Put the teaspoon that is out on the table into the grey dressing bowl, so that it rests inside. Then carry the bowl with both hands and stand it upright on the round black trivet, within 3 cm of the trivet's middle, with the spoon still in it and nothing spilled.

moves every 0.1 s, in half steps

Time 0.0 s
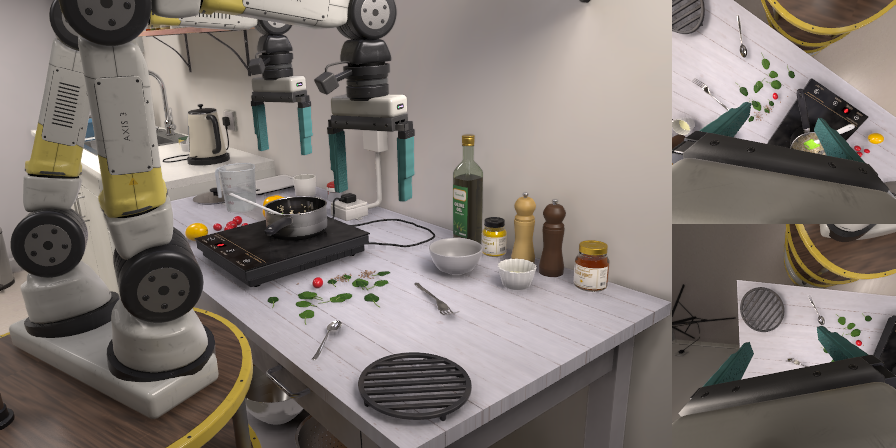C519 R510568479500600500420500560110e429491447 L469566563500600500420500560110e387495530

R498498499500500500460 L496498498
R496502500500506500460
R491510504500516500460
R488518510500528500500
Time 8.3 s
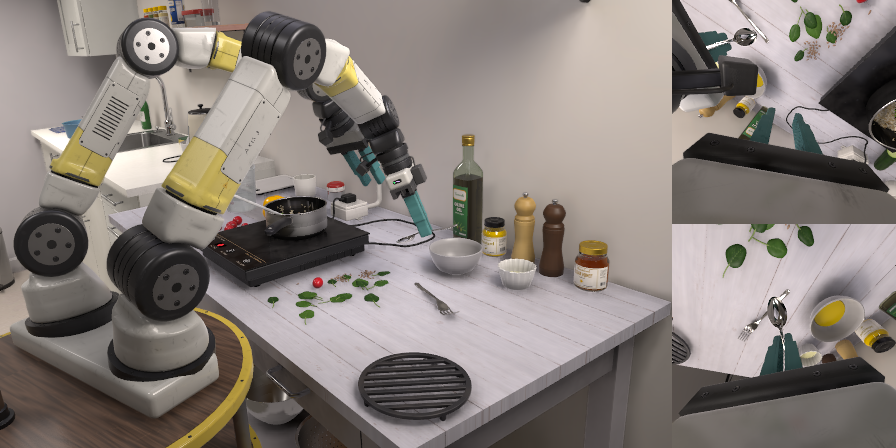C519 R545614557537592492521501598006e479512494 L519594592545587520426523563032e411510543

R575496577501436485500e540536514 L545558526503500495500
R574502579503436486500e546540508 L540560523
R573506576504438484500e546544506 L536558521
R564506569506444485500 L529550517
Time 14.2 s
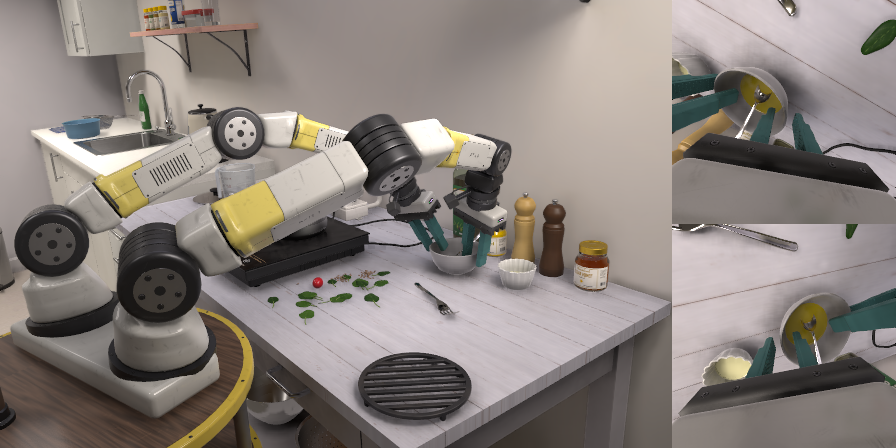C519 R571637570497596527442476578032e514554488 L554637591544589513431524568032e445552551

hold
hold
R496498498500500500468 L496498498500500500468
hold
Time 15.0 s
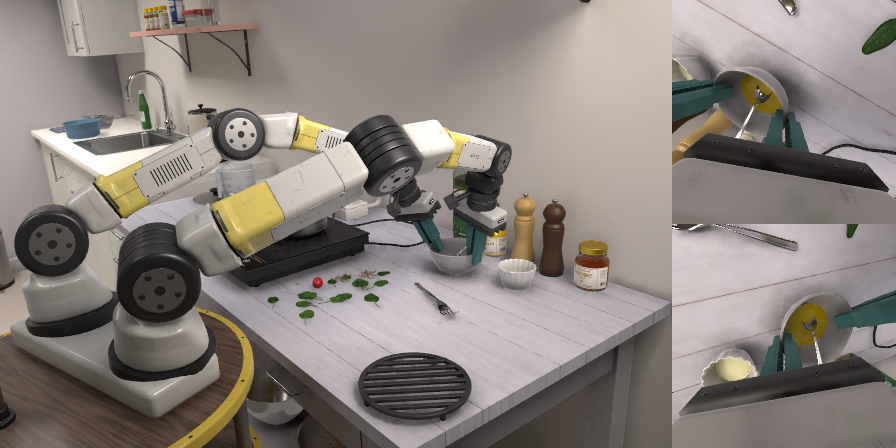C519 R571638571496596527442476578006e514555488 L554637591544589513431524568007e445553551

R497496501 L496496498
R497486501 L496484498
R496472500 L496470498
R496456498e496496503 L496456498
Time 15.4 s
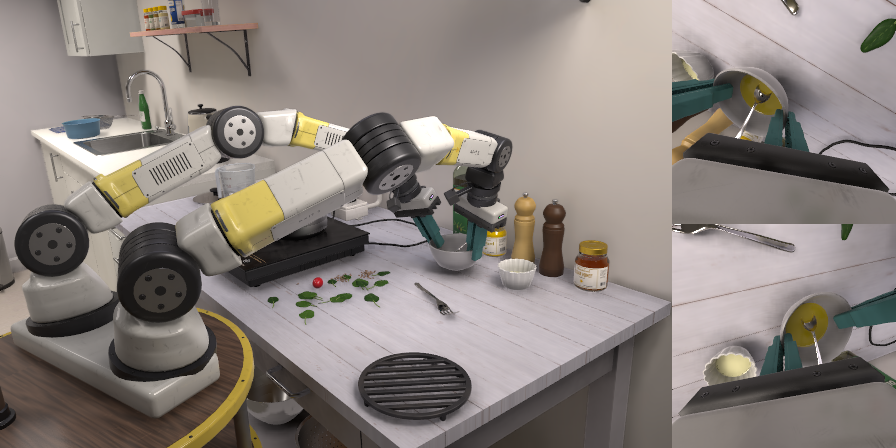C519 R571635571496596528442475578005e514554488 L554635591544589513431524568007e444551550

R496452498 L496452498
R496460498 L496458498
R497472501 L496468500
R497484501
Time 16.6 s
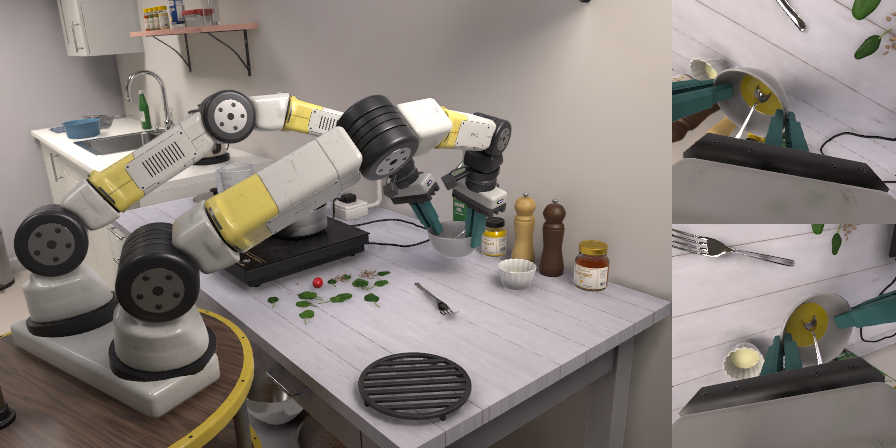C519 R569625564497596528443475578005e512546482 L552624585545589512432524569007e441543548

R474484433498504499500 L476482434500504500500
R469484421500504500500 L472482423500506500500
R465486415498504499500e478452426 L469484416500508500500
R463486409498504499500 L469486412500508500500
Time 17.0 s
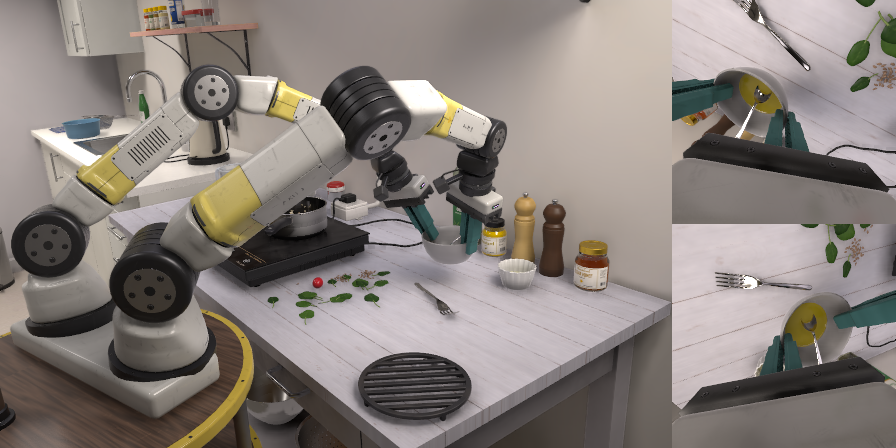C519 R564622549498596528445475580005e507534466 L548622571545588511435525571007e436531540

R464490407498506499500 L470488410499508502500
R464492407498506499500 L467492411499506502500
R463496409498504499500 L467496411500506500500
R464498407498504499500 L468496409502506501500
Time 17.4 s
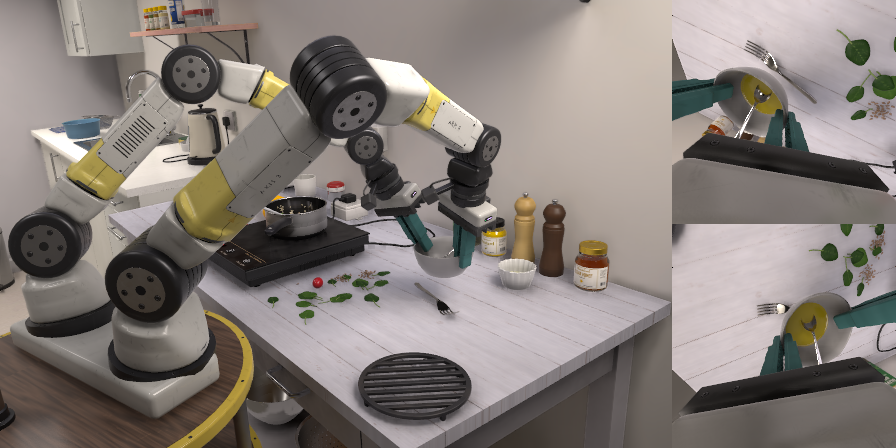C519 R555621526499596529450475583005e498523451 L541621548546588509438525575007e432521531

R464498407498504499500e459468448 L468496409501508503500
R464498407498506499500e458472451 L470496410501508503500
R465498410498506499500 L469498412500508500500
R466498408498504499500 L468498409500506500500
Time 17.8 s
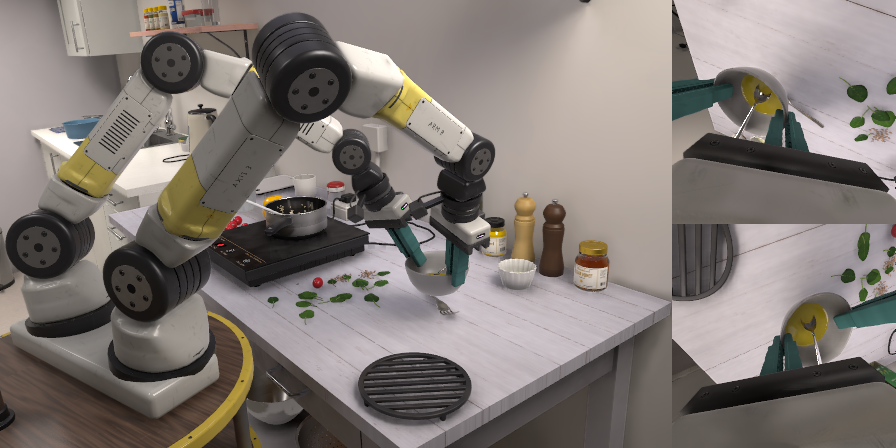C519 R548621505501596529454475585005e487515439 L534621529546588507442525578007e428515520

R465498410498504499500 L469498412500506500500
R465500410498506499500 L469500412502508501500
R466500413 L470500415502508501500
R468502414496504498500e457482474 L471502416500506500500
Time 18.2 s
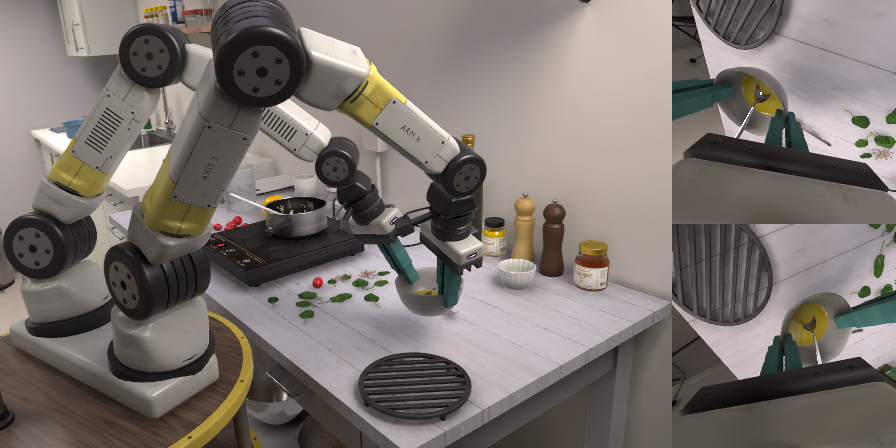C519 R541622486502596529457475587005e475509432 L528621509546589505445524580007e424511509

R467504416496506498500 L471504417500506500500
R467504416498506499500 L471504417502508501500
R469504416498504499500 L472502418502508501500
R469504416497504501500 L472504418500506500500
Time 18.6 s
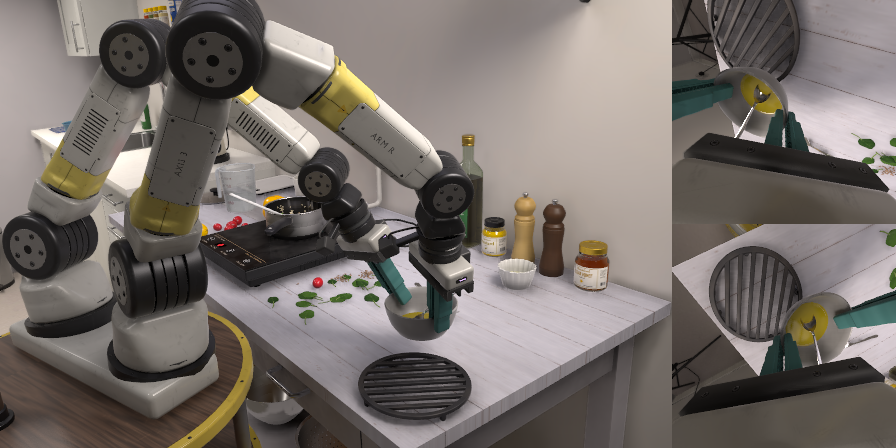C519 R534623467503596529461475589005e465505427 L522622491546589503449524582007e421509499

R470504419498504499500 L471504420500506500500
R470506424498504499500e472488501 L473506425500506500500
R475510435498504499500e485490508 L477510436500506500500
R481516450e496496507 L483516451500506500500
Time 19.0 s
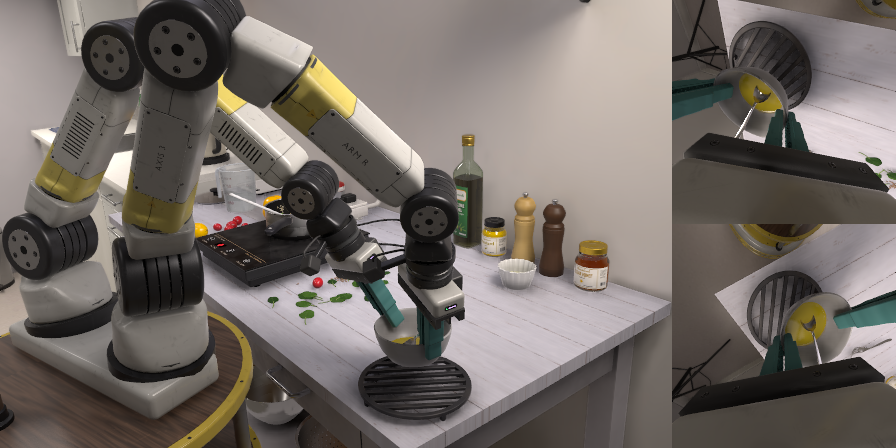C519 R528626451504596528464475590005e459503426 L517625476546589501452525584007e419509489

R488522471e510502503 L490522472
R494526490498500499500e518508500 L495526488
R498524499 L496522498
R498518499 L496518498
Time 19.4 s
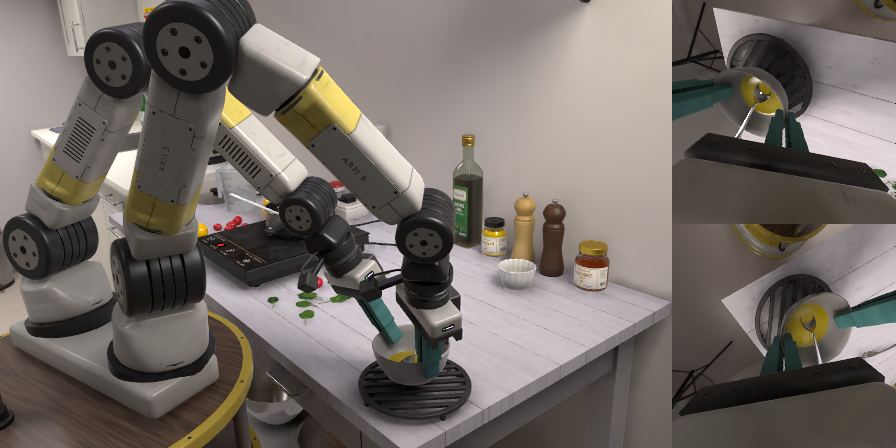C519 R527631449504596528465475590005e461504426 L517630474546589500452525584007e420511486

R498514499 L496512498
R497510501 L497508501
L498504499
R498500499
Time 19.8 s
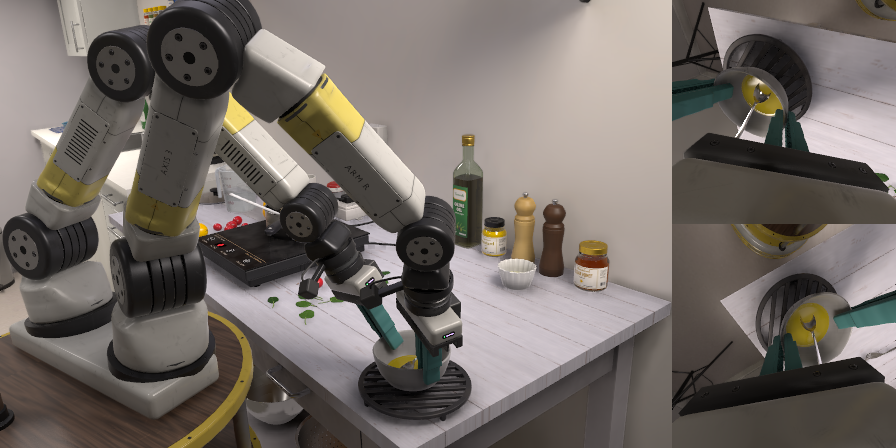C519 R528633449504596528465475590005e463505424 L517633473546589500452525584007e422512485

hold
hold
R497498501498500499519 L498500499502500501517
hold
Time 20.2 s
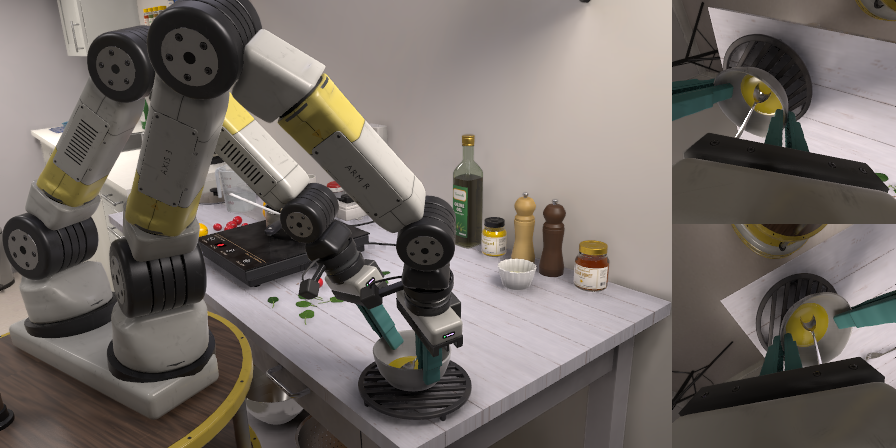C519 R528633449504596528465475590005e463505424 L517633473546589500452524584007e422512485

hold
hold
hold
L496498500
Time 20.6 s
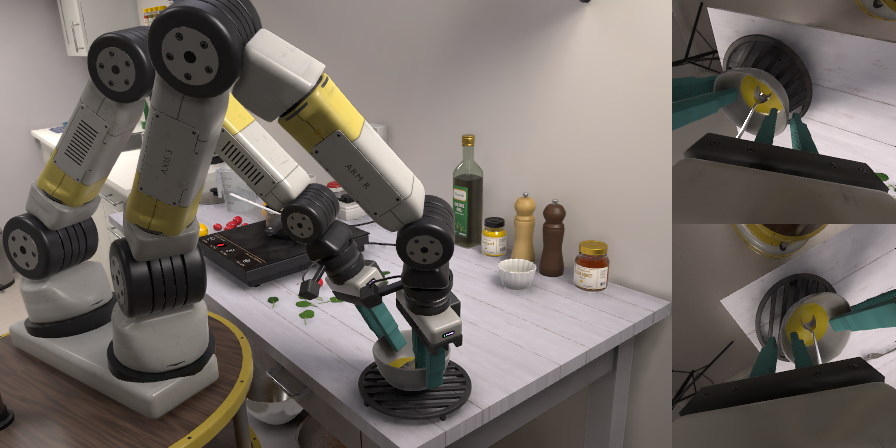C519 R528633449504596527465476590024e463505425 L517633473546589501452524584024e422513485

R497492496 L493492501
R496480494 L488482501
R497466489 L482468500
R496450487e480478535 L473454500
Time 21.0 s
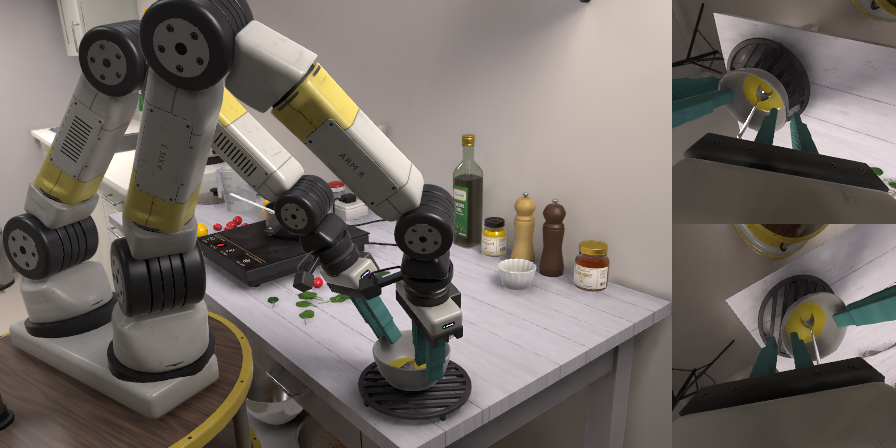C519 R527628447504596527465476590024e460503427 L514628473546589501452524585024e419510485

R497438480500498500535e479474550 L470442505500500500536
R502430474e479478545 L469432516
R504432471 L473434522
R507440470 L477440522
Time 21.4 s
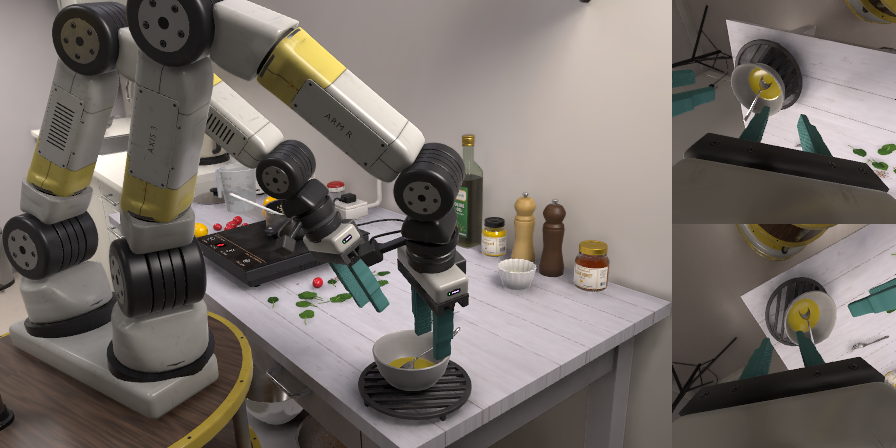C519 R528615442504596527464476590043e455498437 L509616476546589501452524585049e408502491

R506454476 L484454519
R502468483 L487468511
R500480491 L492482507
hold
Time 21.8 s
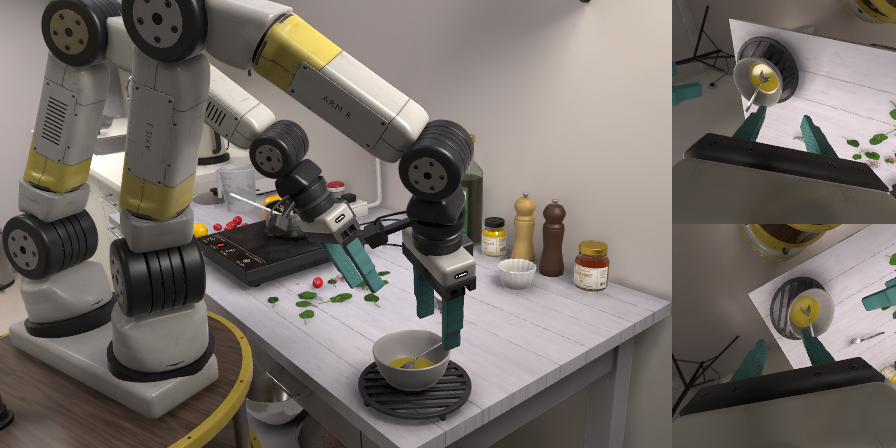C519 R530607438504596527464476590059e453497438 L507608479546589501452524584060e403499495

R496498498
hold
hold
hold
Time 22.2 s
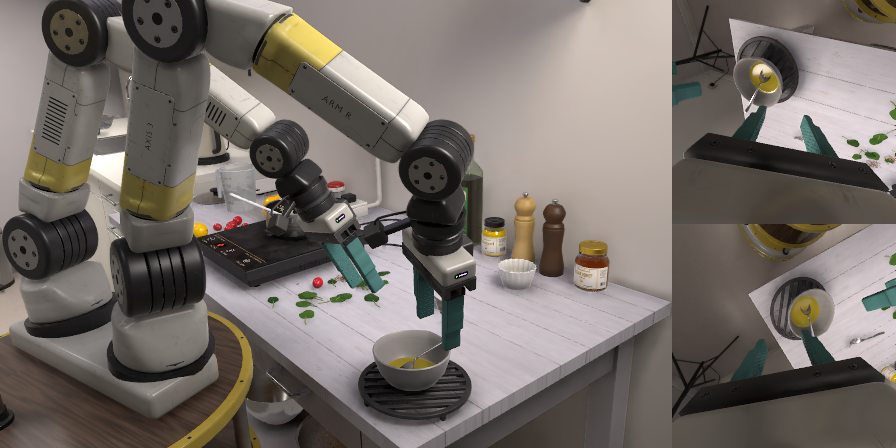C519 R529608438504596527464476590059e453497438 L507608479546589501452524584060e403499495

hold
hold
hold
hold
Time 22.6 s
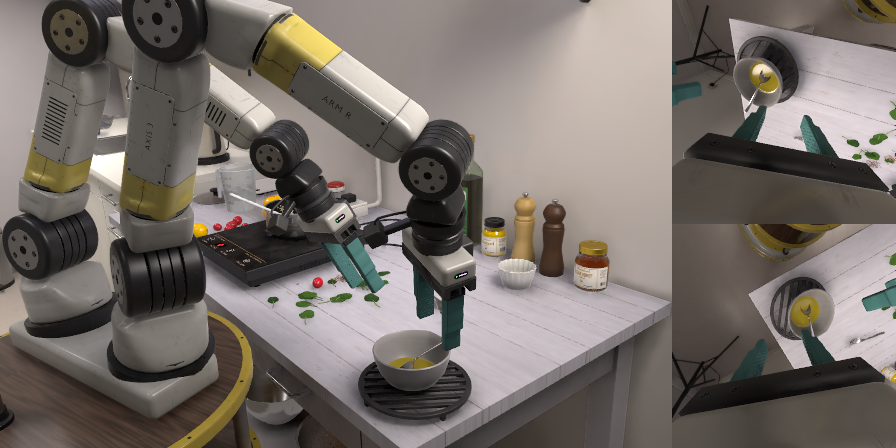C519 R529608438504596527464476590059e453497438 L507608479546589501452524585060e403499495

hold
hold
hold
hold
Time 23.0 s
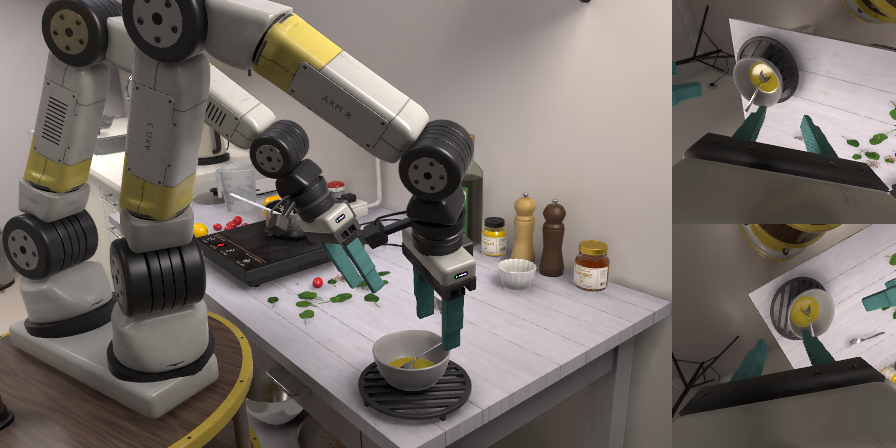C519 R529608438504596527464476590059e453497438 L507608479546589501452524585060e403499495

hold
hold
hold
hold
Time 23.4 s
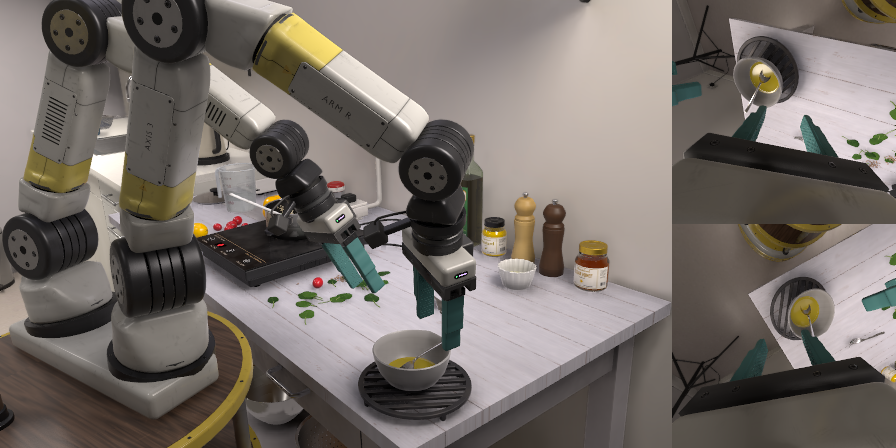C519 R529608438504596527464476590059e453497438 L507608479546589501452524585060e403499495

done
